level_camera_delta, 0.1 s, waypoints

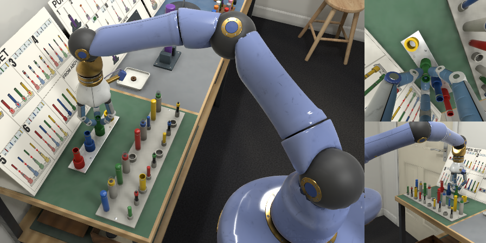R -182 730 631, -1 100 0, 21 1 -98, 11, tips 0 -13 146, 13 7 146, -11 6 146. Base. Camera 801, 6 75 66, 100 -7 0

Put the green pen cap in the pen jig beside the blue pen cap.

R500502500500501499489t500505498i492496497m506497497
